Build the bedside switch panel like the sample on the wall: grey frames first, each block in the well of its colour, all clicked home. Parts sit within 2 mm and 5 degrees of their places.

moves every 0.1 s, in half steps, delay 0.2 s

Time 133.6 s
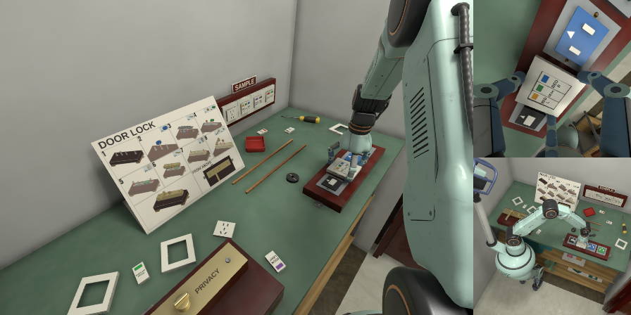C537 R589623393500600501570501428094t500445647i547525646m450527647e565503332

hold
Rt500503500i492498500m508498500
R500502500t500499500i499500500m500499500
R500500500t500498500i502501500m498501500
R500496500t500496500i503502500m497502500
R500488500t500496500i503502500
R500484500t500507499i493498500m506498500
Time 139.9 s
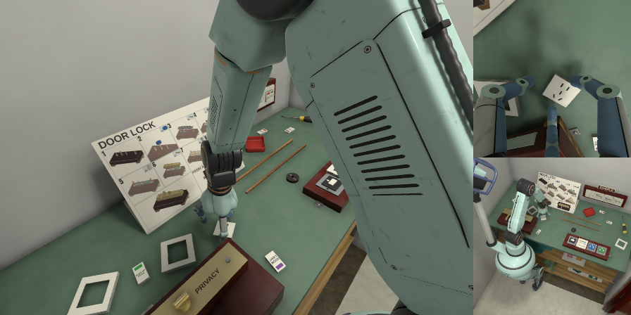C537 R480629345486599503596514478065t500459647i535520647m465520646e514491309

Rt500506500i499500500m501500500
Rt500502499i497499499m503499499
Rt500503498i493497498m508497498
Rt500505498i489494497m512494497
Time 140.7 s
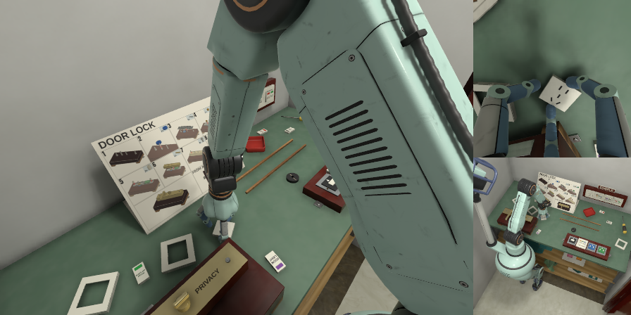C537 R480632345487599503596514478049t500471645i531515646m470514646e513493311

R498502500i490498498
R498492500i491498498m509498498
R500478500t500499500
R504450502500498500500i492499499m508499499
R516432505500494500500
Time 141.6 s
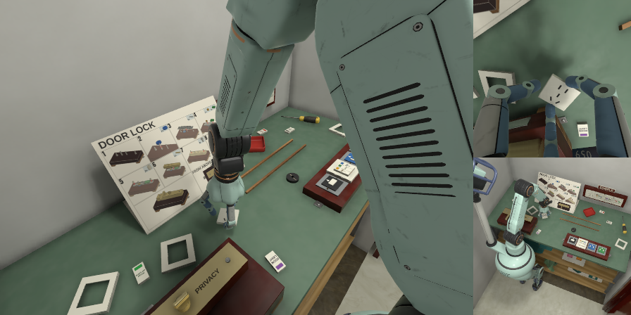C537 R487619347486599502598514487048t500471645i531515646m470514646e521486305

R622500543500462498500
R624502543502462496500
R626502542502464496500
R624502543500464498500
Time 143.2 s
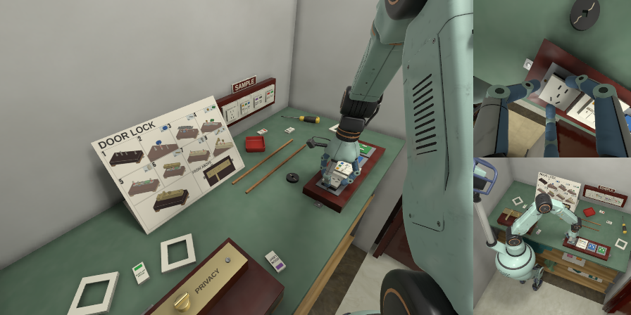C537 R570620376491599493571511569049t500470645i531514646m470514646e557494324

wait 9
R500502502
R500502504498500500500
R500502504
R500504502
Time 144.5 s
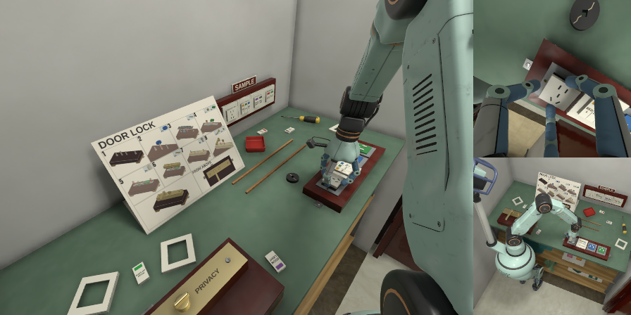C537 R570620376492599493571511569049t500470645i531514646m470514646e557494324

R500506500
R500508500
R500508500
hold
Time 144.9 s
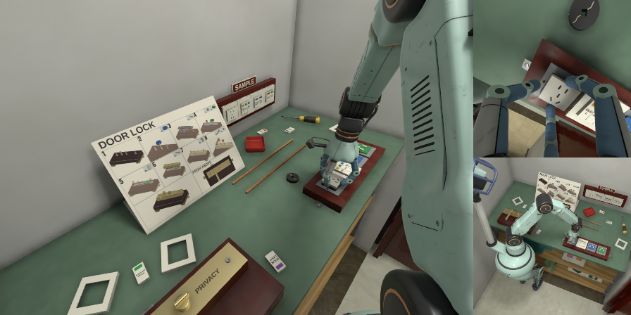C537 R570620377491599492571512569049t500470645i531514646m470514646e557495325

R500502500i493499499
hold
hold
hold
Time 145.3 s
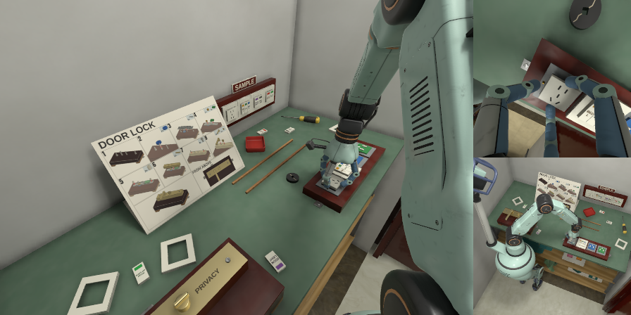C537 R570622377491599492571512569049t500470645i531515646m469514646e557496326

Ri493499498
hold
R498502500t500498501i495501499m506500499
R498502498t500494501i500503500m501503500
R496502498t500491502i503505501m497505501
R498502498t500492501i504505501m497505501
R498500498m497505500
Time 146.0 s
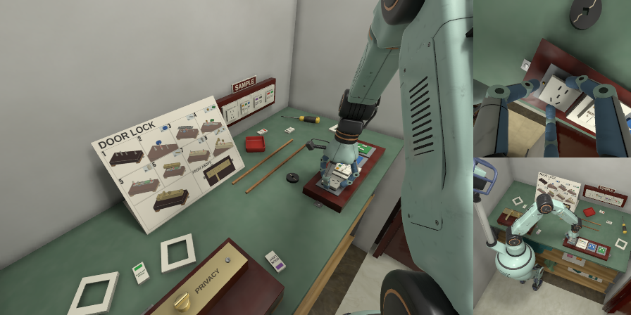C537 R570622376492599492571512569052t500468646i531516646m469515646e557495326

R500496498
R500490498m499501500
R500484498
R504484494
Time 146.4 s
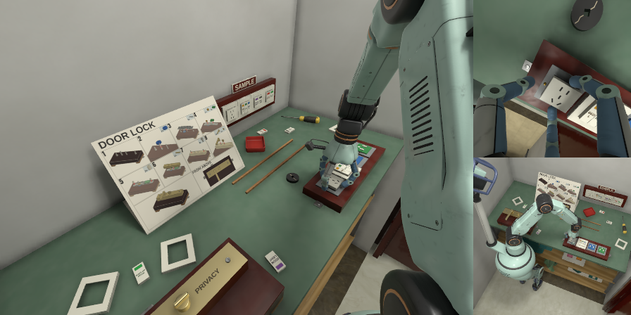C537 R569621376491599492571512569064t500460647i535520647m465521647e557495325

R511486487498500500500
R522492474496500502500
R529502464
R522516474498500502500
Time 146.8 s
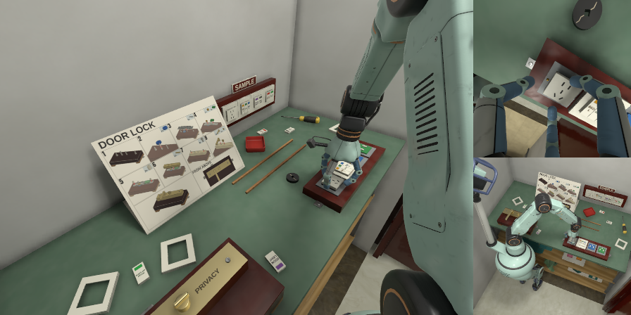C537 R570618374491599492571512569065t500460647i535520647m465521647e557493323

R509526489
R502528496i499500500
R500530496
Ri499503503
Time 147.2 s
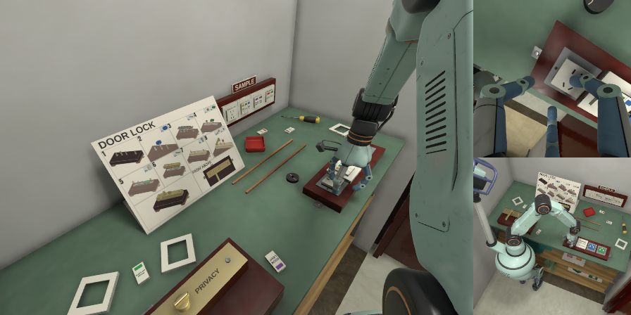C537 R575620370490599492571513569065t500460647i536519645m465521647e559493322

hold
Ri499505505
hold
Ri499506506
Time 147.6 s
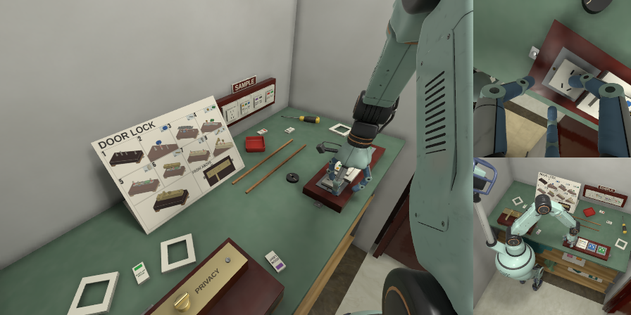C537 R575621370489599494571512569064t500460647i535517643m465521647e560493322

R498514494
R498500494t500495500i504510506m496502500
R498480494t500483500i517517504m486508500
R494460496t500479500i525521500m482510500
R472460496496504498500i518511498
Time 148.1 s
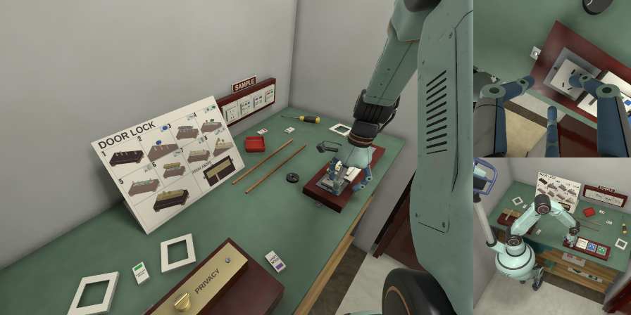C537 R575619370489599493571512569066t500459647i535519647m464521647e559492321

R445478490500508498500i506500497
R414494483500510498500i499495498
R394498478500510498500i498495499
R384500475502510500500
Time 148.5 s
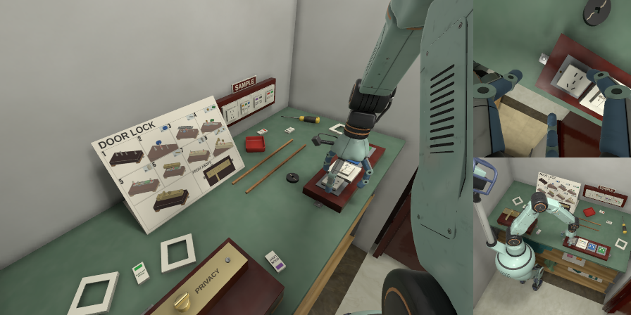C537 R568613368490599492573513567110t500439647i556536648m447530647e555488317

R380500473502512500500
R384500473502512500500
R381500471502512500500i499500500
R385500469500512500500
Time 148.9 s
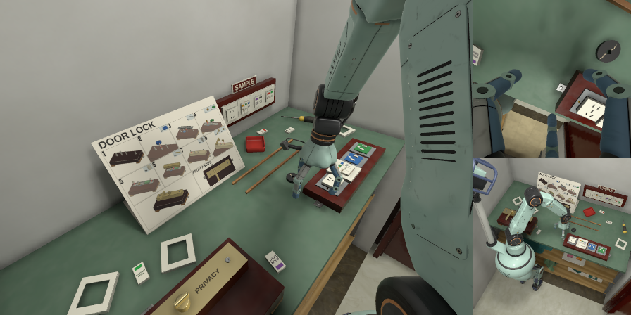C537 R544613363491599493579511561108t500438647i554531647m447531647e544484311

R383500469500512500500
R383500467502512500500
R385500465502510500500
R387500463500510500500
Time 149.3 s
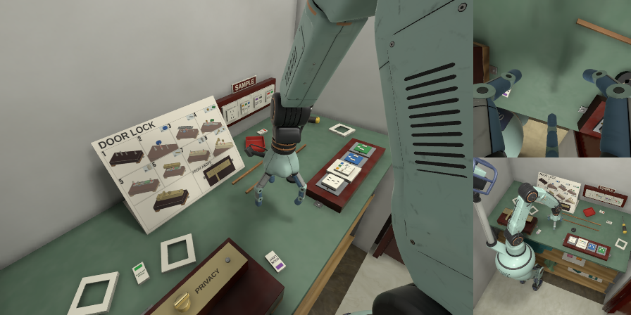C537 R519613356493600495584509554108t500438647i554531647m447531647e534483306

R389500461500512500500
R388500459500512500500
R388500455500512500500
R386500453502512500500
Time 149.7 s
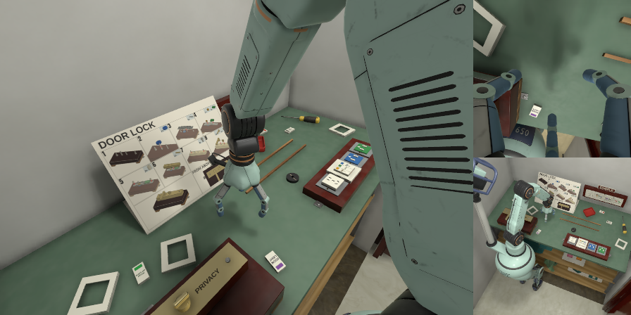C537 R494613348494600497588507546108t500438647i554531647m447531647e525483302

R390500452502512500500
R390500448500512500500
R392500446500512500500
R393500446500512500500
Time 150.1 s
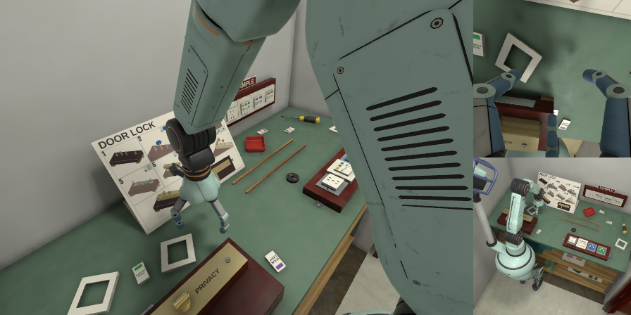C537 R470612338496600498592505538108t500438647i554531647m447531647e515485299

R393502444500512500500
R395502442500510498500
R395500440500510498500
R397502440500512500500
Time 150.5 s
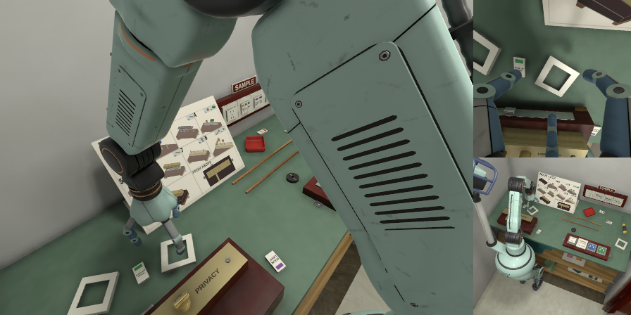C537 R447613326497600499595503530108t500438647i554531647m447531647e504490295

R399508440500512500500
R403524441500512500500
R409542445500512500500
R437554461500508500500
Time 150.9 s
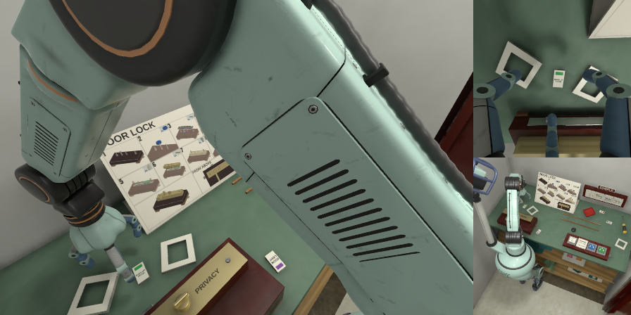C537 R424613313499600500598501522108t500438647i554531647m447531647e490498291

R466558479500504500500
R485542491
R496524498
hold
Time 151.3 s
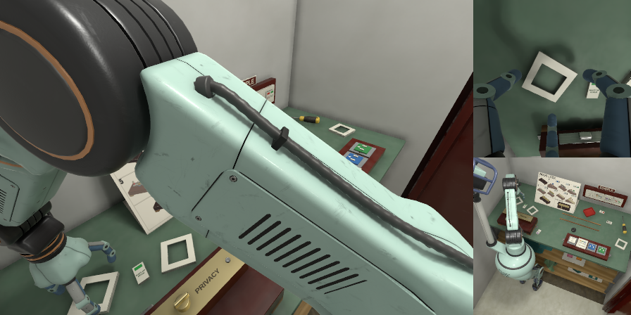C537 R410624304500600500599499515108t500438647i554531647m447531647e478510288

hold
hold
hold
R500502500
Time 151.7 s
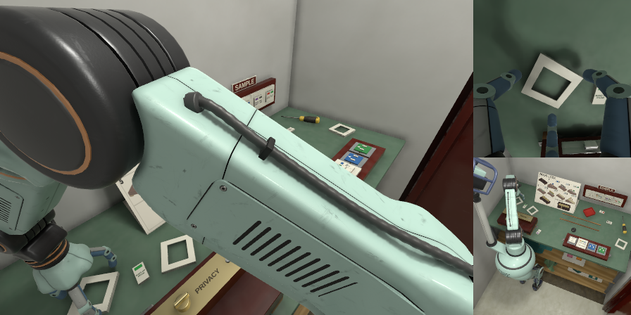C537 R409627303500600500599500515108t500438647i554531647m447531647e477512288

hold
R500500500
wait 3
R500504500500502500500
R502510502
R502520502
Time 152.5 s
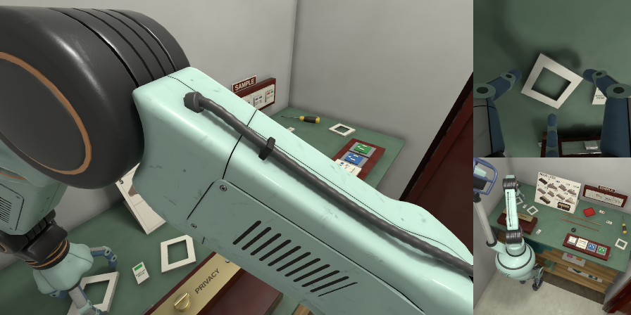C537 R409627303500600500599500515108t500438647i554531647m447531647e477512288

R500528502t500506500i496497500m505497500
R500524500t500512500i490494500m510494500
R500514500i490494500m510494500
Rt500507500i501501500m499501500
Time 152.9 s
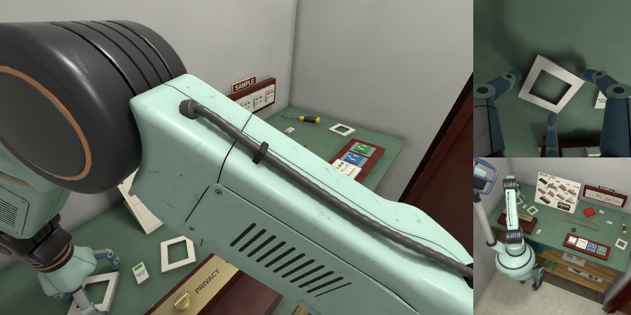C537 R410631304500600500599500514106t500439647i553531647m447530647e475514288

Rt500497500i496498500m504498500
Rt500501500i490495500m510495500
Rt500504500i484491499m515492499
Rt500506500
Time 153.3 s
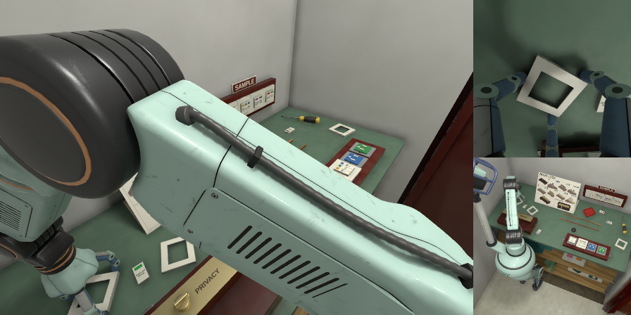C537 R410632304500600500599500514096t500446647i550529647m451528647e475515289

Rt500506500i486494499
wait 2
R500492500
R500478500
R504450504
R513430509500498500500
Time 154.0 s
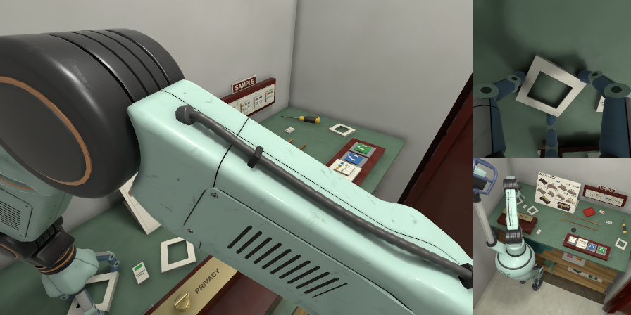C537 R410632304500600500599500514094t500446647i549526646m451526646e475514289

R536438525500494500500
R562462543500492500500
R583482556500490500500
R593494563500490498500
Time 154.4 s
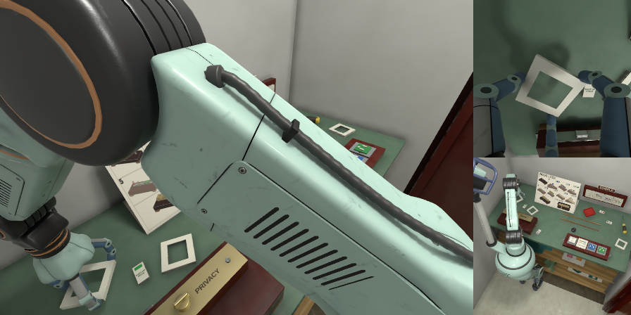C537 R414620306499600500599500516094t500446647i548526646m451526646e482506289

R600500568500488498500
R599500566500488498500
R601500566500488498500
R601500564500490500500m515495500
